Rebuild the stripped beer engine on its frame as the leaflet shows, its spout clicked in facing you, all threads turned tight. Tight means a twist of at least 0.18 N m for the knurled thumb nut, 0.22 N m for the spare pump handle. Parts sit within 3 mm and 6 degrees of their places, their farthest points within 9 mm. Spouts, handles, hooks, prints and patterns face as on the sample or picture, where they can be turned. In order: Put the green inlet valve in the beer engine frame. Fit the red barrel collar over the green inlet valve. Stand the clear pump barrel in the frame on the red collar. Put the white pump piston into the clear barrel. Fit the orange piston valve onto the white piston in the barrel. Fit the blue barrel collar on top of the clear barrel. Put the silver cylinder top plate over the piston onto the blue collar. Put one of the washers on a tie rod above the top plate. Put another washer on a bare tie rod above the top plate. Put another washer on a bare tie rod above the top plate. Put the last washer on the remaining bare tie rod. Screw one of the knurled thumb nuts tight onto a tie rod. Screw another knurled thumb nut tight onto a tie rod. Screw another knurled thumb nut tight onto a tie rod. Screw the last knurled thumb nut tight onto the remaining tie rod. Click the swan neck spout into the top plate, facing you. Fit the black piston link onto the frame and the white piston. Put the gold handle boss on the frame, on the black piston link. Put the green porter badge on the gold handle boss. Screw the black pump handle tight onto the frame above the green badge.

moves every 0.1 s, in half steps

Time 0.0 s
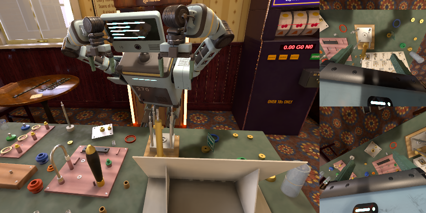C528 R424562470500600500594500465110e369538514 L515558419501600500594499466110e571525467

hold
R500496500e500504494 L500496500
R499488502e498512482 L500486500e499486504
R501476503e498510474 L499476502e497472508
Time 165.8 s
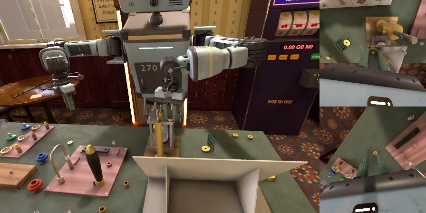C528 R385600440501600501578500438026e351540509 L509598403502600500406502534023e584536415

L500498500500534500500e500492500
L500498500500562500500
L500498500500548500500
hold
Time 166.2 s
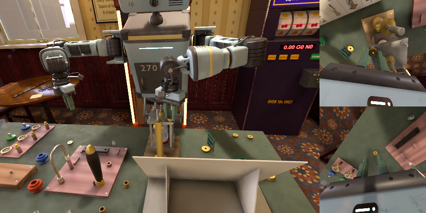C528 R385600440501600501578500438026e351540509 L509598403502600500419501559024e584536415

hold
hold
L499498502500504500510
hold
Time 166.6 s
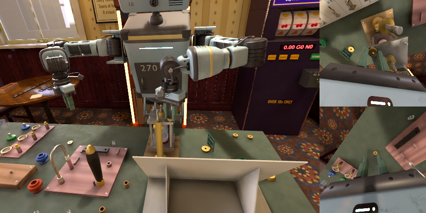C528 R385600440501600501578500438026e351540509 L509598403502600500420501560032e584536415

L500500500
hold
L500496500
L500484500
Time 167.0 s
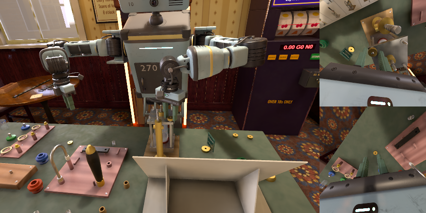C528 R385600440501600501578500438026e351540509 L509598403502600500421501561033e584536415

L504470499500496500500
L514460496500490500500
L529466495498478499508
L547484493500464500500e543486517
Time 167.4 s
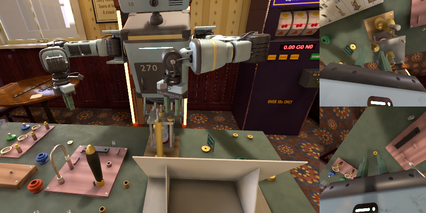C528 R385600440501600501578500438026e351540509 L512590403502600500416502554041e587532416

L566508491500450500500e557496524
L583530492500436500500
L594544496500426500500
L599550502500420500500
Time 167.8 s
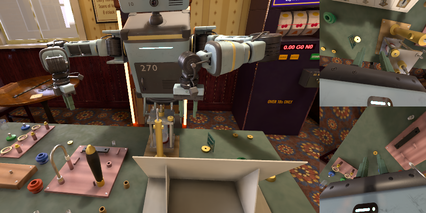C528 R385600440501600501578500438026e351540509 L530596401502600500400502510041e602534423

L599552508500418500500
L597554512500418500500e577520560
L595552518500418500500
L593550525500418500500
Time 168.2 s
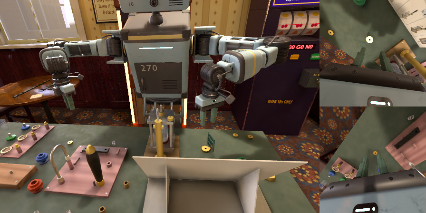C528 R385600440501600501578500438026e351540510 L551607404501600500414501449041e619540436

L590552533500418500500
L589552537500418500500
L587552542503418499500
L584552550503418499500
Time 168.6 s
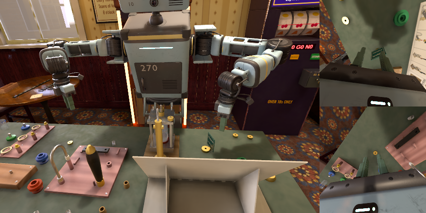C528 R385600440501600501578500438026e351540509 L569617411501600501453501412041e632544453

L582552556500420500500
L579552559500422500500
L567546557500430500500
L553538550500442500500
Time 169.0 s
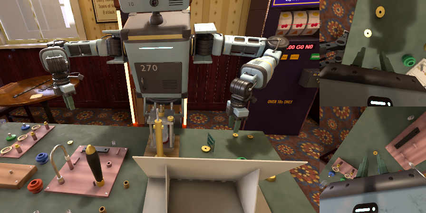C528 R385600440501600501578500438026e351540509 L588630425501600501517501402041e640545472

L538528536501458498500
L524518523501474498500
L513510513500486500500
hold
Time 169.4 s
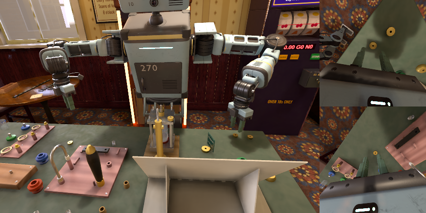C528 R385600440501600501578500438026e351540510 L594635431501600501540501408041e641544479

hold
hold
hold
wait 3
L501512498
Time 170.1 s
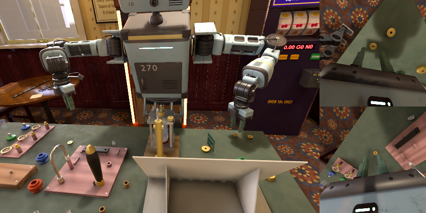C528 R385600440501600501578500438026e351540509 L594635431501600501540501408041e641544479

L503526499
L502540501500498500500
L502548501
L502540501
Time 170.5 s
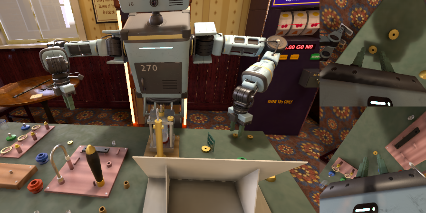C528 R385600440501600501578500438026e351540509 L595641431501600501540501408041e640546475

L500524500
L497512501
hold
hold
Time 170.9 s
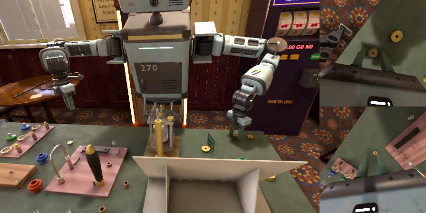C528 R385600440501600501578500438026e351540509 L595646431501600501540500408041e640547473

L502500501500500500460
L502500501500500500460
L500500500500500500460
L500500500500500500472
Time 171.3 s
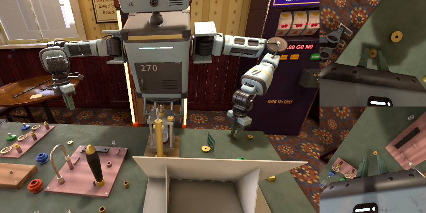C528 R385600440501600501578500438026e351540509 L595646431501600501540500408023e640547473

hold
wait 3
L499488497
L497476497500498500500
L488458492500492500500
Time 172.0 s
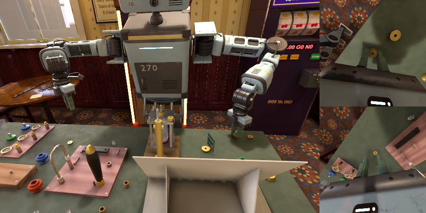C528 R385600440501600501578500438026e351540509 L594644431501600501541500409023e640546474

L476444483500484500500
L455440472500470500500
L435442463500458500500e485500446
L419442460500448500500e477498426
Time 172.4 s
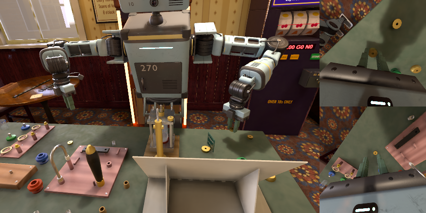C528 R385600441501600501578500438026e351540509 L585631425501600501560500420023e639546469

L412442459500442500500
L406442466502440501500
L404442471502438501500
L401442479500436500500
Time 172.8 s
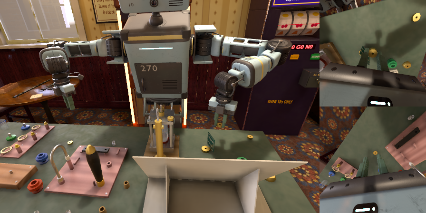C528 R385600440501600501578500438026e351540509 L565618417502600501589499454023e630545451

L399440487499436502500e441486419
L400440495499436502500e435480423
L402442502500436500500e430480425
L403444511500436500500e425480430
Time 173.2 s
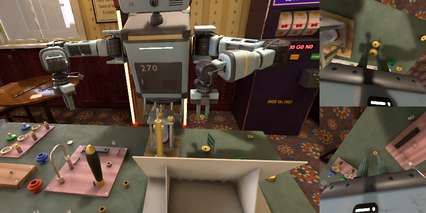C528 R385600440501600501578500438026e351540509 L543605416502600500600498500023e616541433

L403442518500438500500e420476437
L405444525502440501500e416474444
L413454527501444503500e419474453
L427472528500452500500
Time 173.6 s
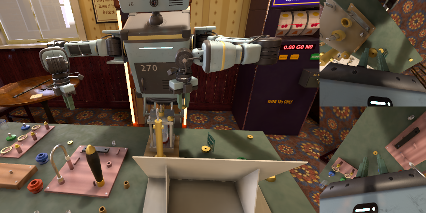C528 R385600440501600501578500438026e351540509 L522593420502600500590499544023e598536420

L440484526500462500500
L457494519499474502500
L475502512499484502500
L489502507500492500500
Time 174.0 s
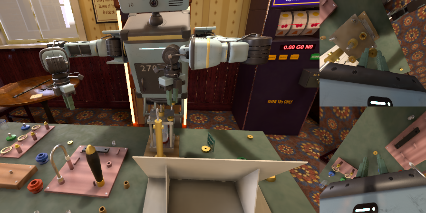C528 R385600440501600501578500438026e351540509 L512591425501600499579499562023e587535416

L497502501
hold
hold
L500506500
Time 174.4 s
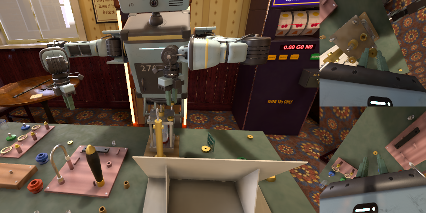C528 R385600440501600501578500438026e351540509 L512592425502600499578499563023e587535416

L498514499502500501500
L498516499
L500514500
L500508500
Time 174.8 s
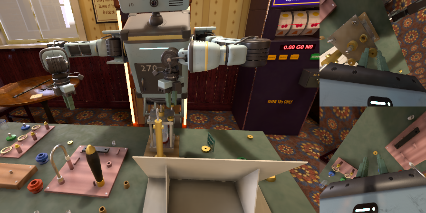C528 R385600440501600501578500438026e351540509 L511594425501600500578499563023e587536415

L500508500
L500508500500500500500
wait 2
L500504500
L500498500
L500494500
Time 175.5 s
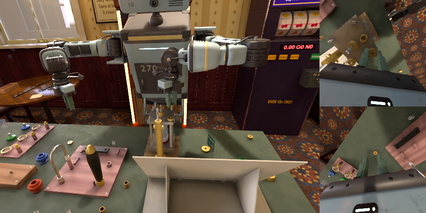C528 R385600440501600501578500438026e351540509 L511594425501600500578499563023e587536415

L500490500
hold
hold
hold
L502504501
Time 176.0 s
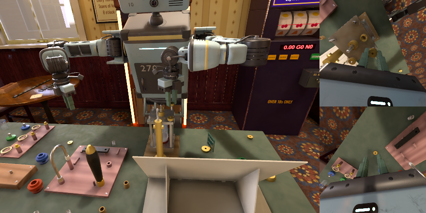C528 R385600440501600501578500438026e351540510 L511593425501600500578499563023e587536416

L502510501
L502512501
L500510500
L500508500
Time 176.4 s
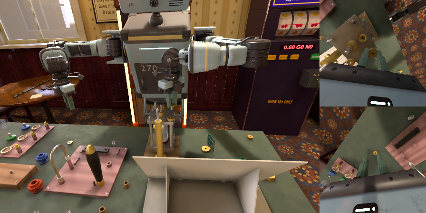C528 R385600440501600501578500438026e351540510 L512595425502600500578499563023e587537416

hold
hold
hold
L500506500
L500512500
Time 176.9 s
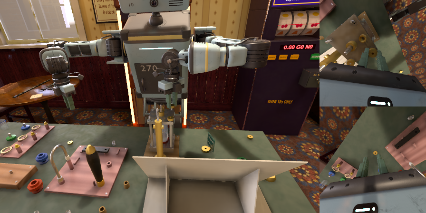C528 R385600440501600501578500438026e351540510 L512596425501600500578499563023e587538416

L500514500
L500512500
hold
L497504501500508500500
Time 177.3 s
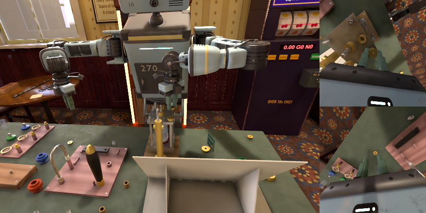C528 R385600440501600501578500438026e351540510 L512598425501600500578499563023e587539416

L497504501500546500500e498496499
L497504501500586500500
L499504502500604500500
L499504502500608500500
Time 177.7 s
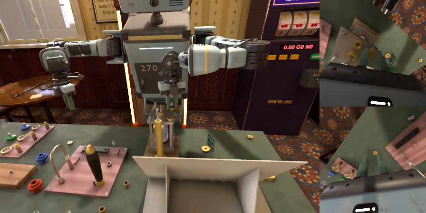C528 R385600440501600501578500438026e351540509 L512598425502600500599498514023e587538416

L499504502500610500500e498496499
L499504502500610500500
L499504502500610500500
L499504502500610500500
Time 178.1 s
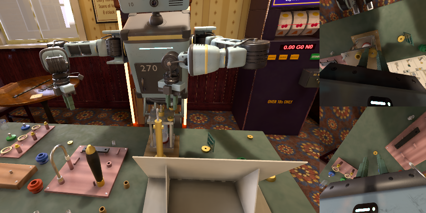C528 R385600440501600501578500438026e351540509 L512598425502600500578499438023e587538415

L500504500500610500500e500498500
L500504500500610500500
L500504500500610500500
L500504500500610500500
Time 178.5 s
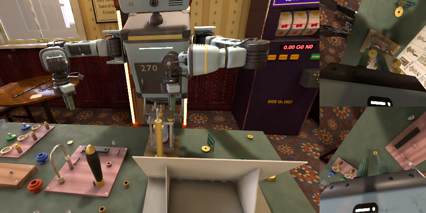C528 R385600441501600501578500438026e351540510 L512598425502600500507500400023e587538415

L500504500500610500500e500496500
L500504500500610500500
L500504500500610500500
L500504500500610500500
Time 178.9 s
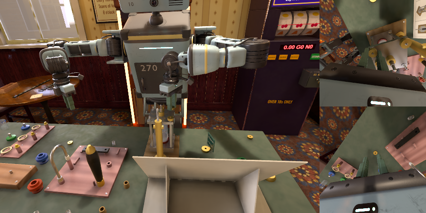C528 R385600440501600501578500438026e351540509 L512598425502600500432501427023e586538416

L500502500500610500500e500498500
L500502500500610500500
L500502500500610500500
L500502500500608500500
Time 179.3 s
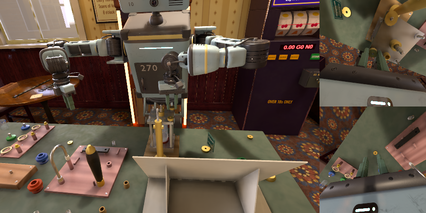C528 R385600440501600501578500438026e351540509 L512598425502600499400502500023e587538416

L498502499500608500500e503496499
L498502499500608500500
L498502499500610500500
L498502499500610500500
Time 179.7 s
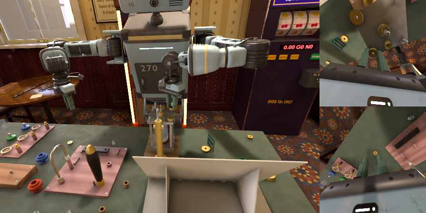C528 R385600440501600501578500438026e351540509 L512598425502600499425502566023e587537415

L498502499500610500500e500496500
L498502499500602500500
L498502499500562500500
L498502499500522500500
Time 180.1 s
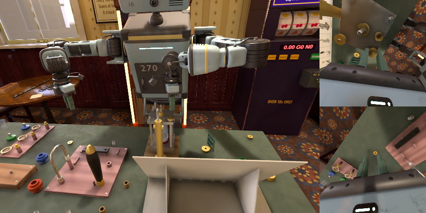C528 R385600440501600501578500438026e351540510 L512598425502600499493501600023e587537416

hold
hold
L498502499502498501511
hold
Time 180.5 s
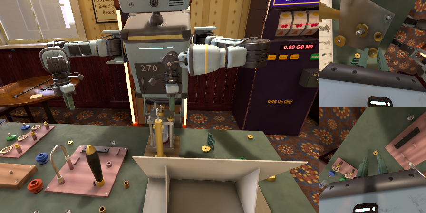C528 R385600440501600501578500438026e351540510 L512598425502600499496501600025e587537416

L500502500500500500500
hold
L500500500500492500500
L500500500500454500500
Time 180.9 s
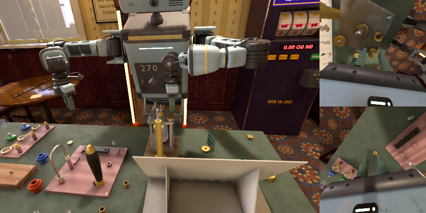C528 R385600440501600501578500438026e351540509 L512599425501600500493500600034e587537416

L500500500500416500500e498498499
L500500500500398500500
L500500500500394500500
L500500500500394500500e496498501
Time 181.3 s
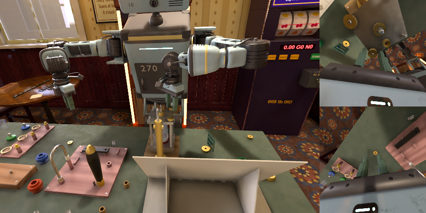C528 R385600440501600501578500438026e351540509 L512599425501600500430501571034e587538415

L500500500501394498500
L500500500500394500500
L500500500500394500500
L500500500500394500500e500496500
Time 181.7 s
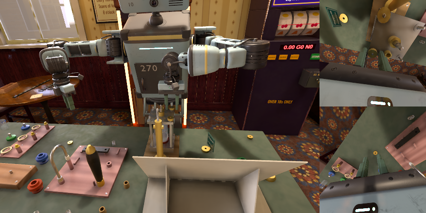C528 R385600440501600501578500438026e351540509 L512599425502600500400502509034e587538415

L500500500500392500500
L500500500500394500500
L500500500500394500500
L500500500500394500500e498496499
